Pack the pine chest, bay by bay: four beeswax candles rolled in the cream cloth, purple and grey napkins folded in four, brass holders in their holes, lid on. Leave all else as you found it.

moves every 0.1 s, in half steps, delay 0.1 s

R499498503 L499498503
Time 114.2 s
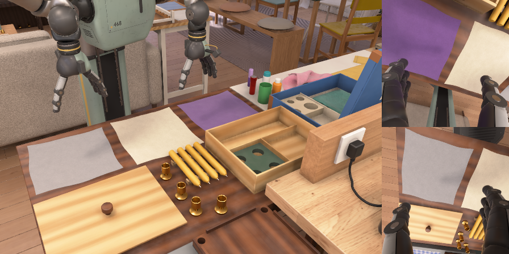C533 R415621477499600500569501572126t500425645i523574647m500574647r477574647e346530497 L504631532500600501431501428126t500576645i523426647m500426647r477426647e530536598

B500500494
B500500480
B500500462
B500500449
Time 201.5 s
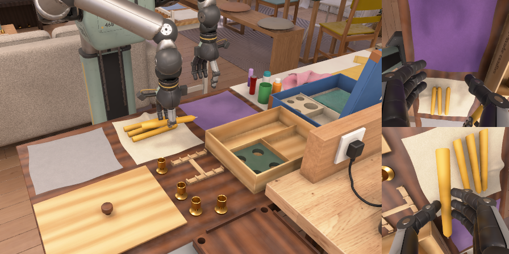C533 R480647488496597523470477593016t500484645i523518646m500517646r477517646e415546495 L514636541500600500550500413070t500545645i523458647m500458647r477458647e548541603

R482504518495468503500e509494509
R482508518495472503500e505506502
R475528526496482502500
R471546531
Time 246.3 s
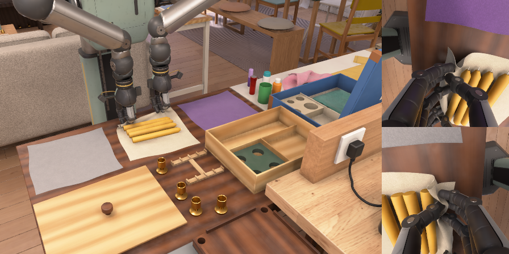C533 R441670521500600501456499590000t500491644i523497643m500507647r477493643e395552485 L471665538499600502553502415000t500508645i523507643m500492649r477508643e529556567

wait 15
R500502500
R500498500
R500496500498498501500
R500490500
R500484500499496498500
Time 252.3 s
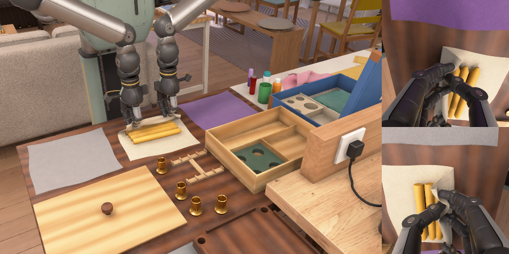C533 R449661506500600501450500586000t500492644i523497643m500508648r477493644e391546486 L479661524500600500551500414000t500508645i523507643m500492649r477508643e529554567

hold
hold
hold
hold
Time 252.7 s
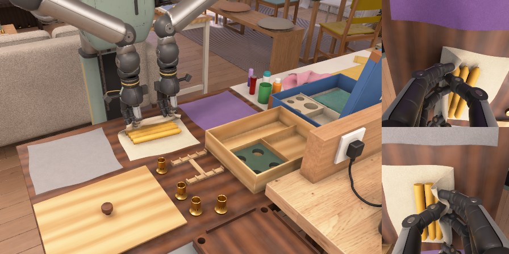C533 R449661506500600501450500586000t500492644i523497643m500508648r477493644e391546486 L479661524500600500551500414000t500508645i523507643m500492649r477508643e529554567

hold
hold
hold
hold
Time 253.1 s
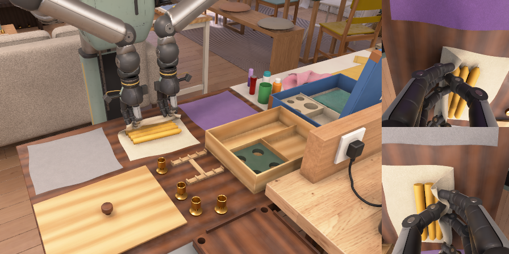C533 R449661506500600501450500586000t500492644i523497643m500508648r477493644e391546486 L479661524500600500551500414000t500508645i523507643m500492649r477508643e529554567

hold
hold
hold
hold
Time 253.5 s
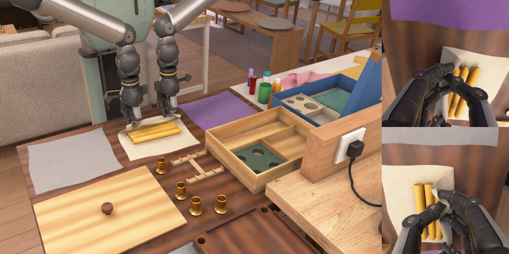C533 R449661506500600501450500586000t500492644i523497643m500508648r477493644e391546486 L479661524500600500551500414000t500508645i523507643m500492649r477508643e529554567

hold
hold
hold
hold
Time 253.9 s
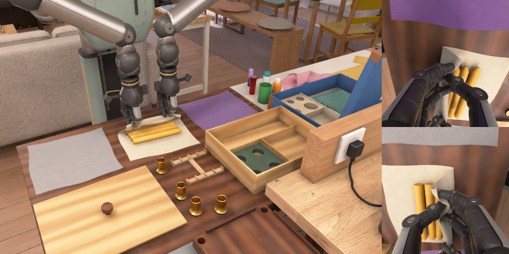C533 R449661506500600501450500586000t500492644i523497643m500508648r477493644e391546486 L479661524500600500551500414000t500508645i523507643m500492649r477508643e529554567

hold
hold
hold
hold
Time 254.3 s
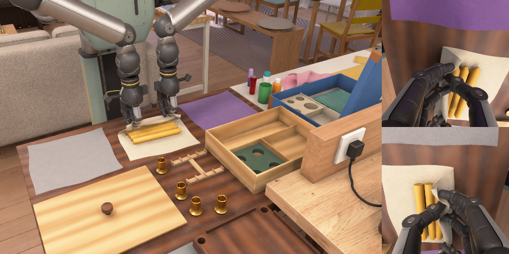C533 R449661506500600501450500586000t500492644i523497643m500508648r477493644e391546486 L479661524500600500551500414000t500508645i523507643m500492649r477508643e529554567

hold
hold
hold
hold
